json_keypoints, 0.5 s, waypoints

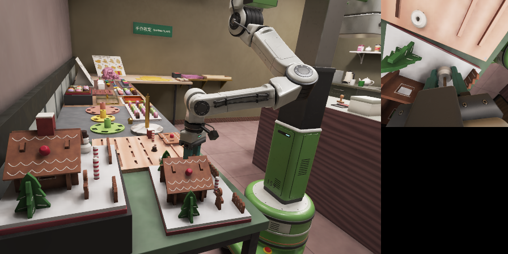R 615 204 28, 0 0 -100, -85 -53 0, 34. Base. Camera 927 888 404, -38 -87 -31, -92 38 7
{"arm": {"points": [614.8, 204.0, 148.2, 638.0, 218.3, 28.2, 592.4, 189.5, 28.1]}, "base": [0.0, 0.0, 0.000]}

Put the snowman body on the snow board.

{"arm": {"points": [615.2, 204.3, 142.6, 643.1, 221.6, 22.7, 588.2, 186.8, 22.6]}}
